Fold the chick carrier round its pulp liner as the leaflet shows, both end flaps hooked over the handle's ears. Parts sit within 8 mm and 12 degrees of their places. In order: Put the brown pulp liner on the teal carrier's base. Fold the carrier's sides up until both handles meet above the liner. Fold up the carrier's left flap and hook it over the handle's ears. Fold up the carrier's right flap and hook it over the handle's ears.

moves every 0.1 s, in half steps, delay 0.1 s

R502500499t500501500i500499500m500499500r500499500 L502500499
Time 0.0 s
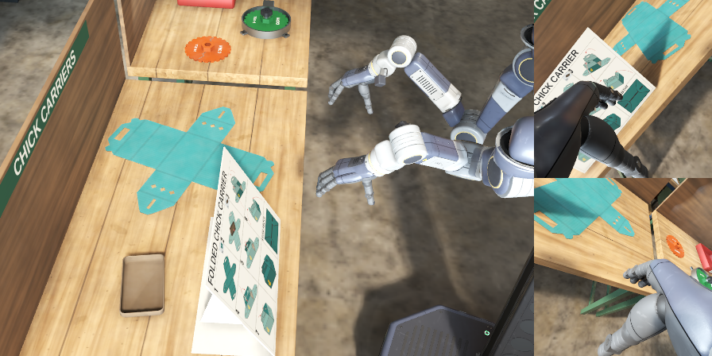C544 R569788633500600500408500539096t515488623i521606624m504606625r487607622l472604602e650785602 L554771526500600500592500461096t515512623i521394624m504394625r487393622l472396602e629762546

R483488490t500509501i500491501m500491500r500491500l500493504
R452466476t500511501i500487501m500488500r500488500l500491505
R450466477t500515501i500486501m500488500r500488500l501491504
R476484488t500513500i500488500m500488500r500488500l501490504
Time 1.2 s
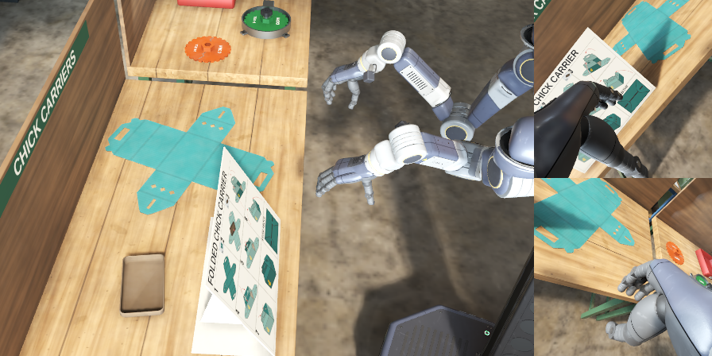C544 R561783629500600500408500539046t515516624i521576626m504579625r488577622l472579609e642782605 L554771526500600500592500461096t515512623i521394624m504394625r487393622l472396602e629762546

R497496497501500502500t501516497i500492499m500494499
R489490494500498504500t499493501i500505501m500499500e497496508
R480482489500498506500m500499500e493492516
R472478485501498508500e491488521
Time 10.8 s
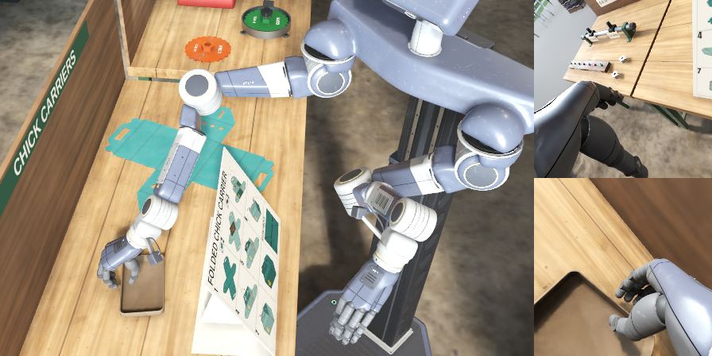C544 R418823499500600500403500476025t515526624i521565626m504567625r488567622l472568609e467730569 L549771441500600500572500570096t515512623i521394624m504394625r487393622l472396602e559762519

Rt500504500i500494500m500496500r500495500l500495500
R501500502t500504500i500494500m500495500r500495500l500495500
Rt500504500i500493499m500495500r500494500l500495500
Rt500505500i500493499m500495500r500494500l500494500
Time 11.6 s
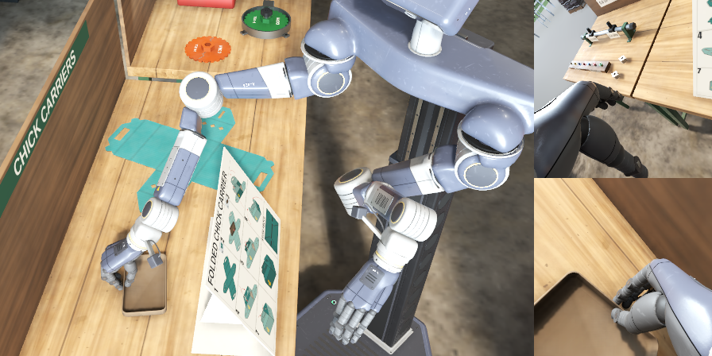C544 R418825499500600500403500476004t515535625i521552626m504556625r487554622l472555609e467732568 L549771441500600500572500570096t515512623i521394624m504394625r487393622l472396602e559762519

R503484501t500502499i500497499m500501500r500496500l500496500
R501472502t501506498i499495498m500500499r500496500l500496500
R502464504t501512497i499494498m500500499
R501460508t501514496i499493498m500498499r500498499
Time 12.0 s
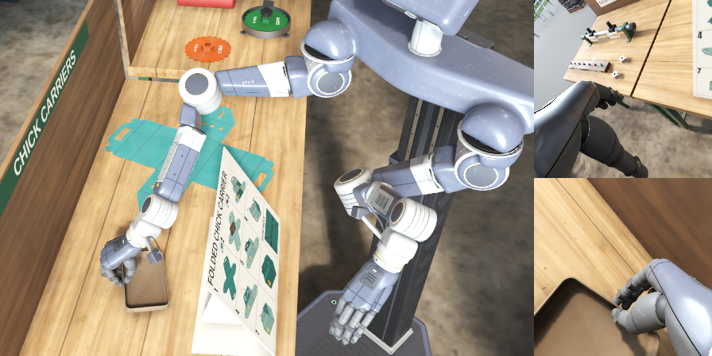C544 R418821499500600500403500476002t515536624i521551625m504554625r487549622l472550610e467730569 L549771441500600500572500570096t515512623i521394624m504394625r487393622l472396602e559762519

R502458527r500497499e495464535
R504460542t501511496i499490496e495460541
R505474533r501497499e498476531
hold
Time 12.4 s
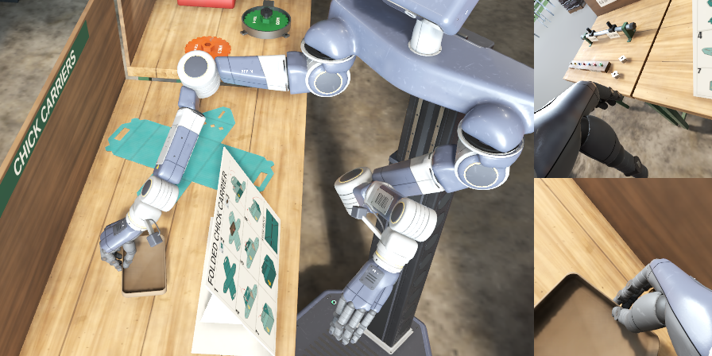C544 R418812505500600500403500476000t515538624i520551626m504552624r487548622l472549609e466723576 L549771441500600500572500570096t515512623i521394624m504394625r487393622l472396602e559762519

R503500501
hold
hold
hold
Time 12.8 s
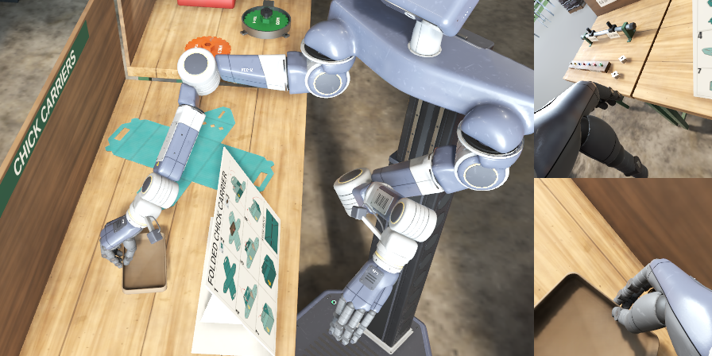C544 R418812505500600500403500476000t515537624i520551626m504552624r488548622l472549609e466722578 L549771441500600500572500570096t515512623i521394624m504394625r487393622l472396602e559762519

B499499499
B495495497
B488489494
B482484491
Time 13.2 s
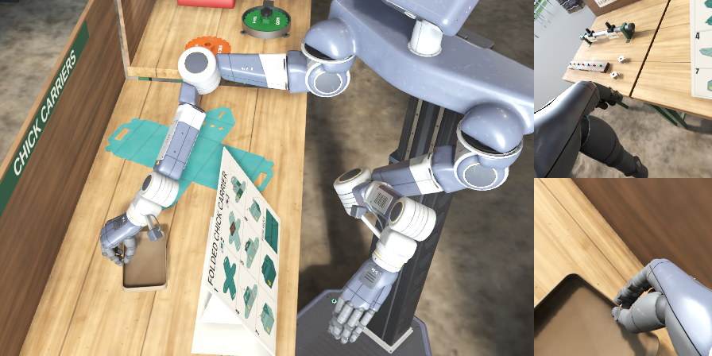C544 R418812508500600500403500477000t515537624i520551626m504552624r488548622l472549609e466722579 L548771443500600500572500569096t515512623i521394624m504394625r487393622l472396602e559762520

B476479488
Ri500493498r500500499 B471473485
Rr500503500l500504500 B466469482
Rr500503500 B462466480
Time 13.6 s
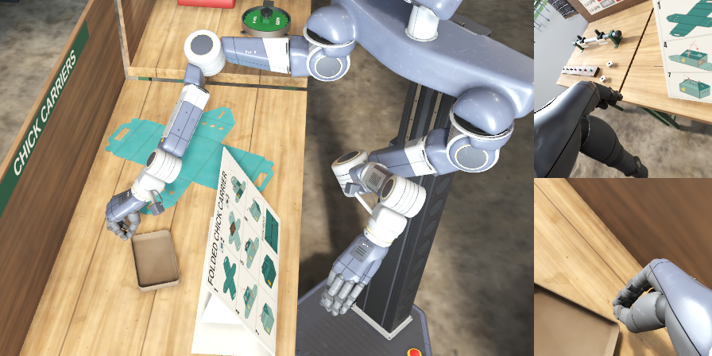C544 R418812531500600500402500481000t515541623i520550626m504552624r488547621l472549609e468722597 L545771461500600500575500566096t515512623i521394624m504394625r487393622l472396602e559762535

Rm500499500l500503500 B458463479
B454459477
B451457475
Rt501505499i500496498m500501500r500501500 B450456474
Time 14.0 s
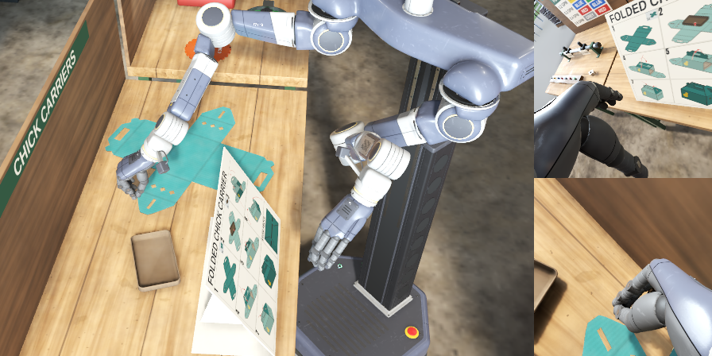C544 R419812568500600500401500488000t515541623i521550625m504552624r488549621l472553609e473722630 L541771490500600500579500561096t515512623i521394624m504394625r487393622l472396602e560762561

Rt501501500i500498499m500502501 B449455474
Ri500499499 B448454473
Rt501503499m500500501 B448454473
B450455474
